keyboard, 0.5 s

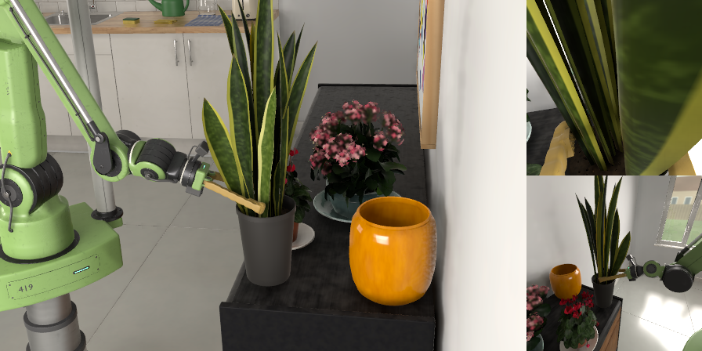R -30 634 1385, 93 35 -12, -13 -1 -99, 89. Camera 871, -2 39 92, 100 4 0

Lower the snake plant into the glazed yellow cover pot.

> d8 r46 s1 q2 x15
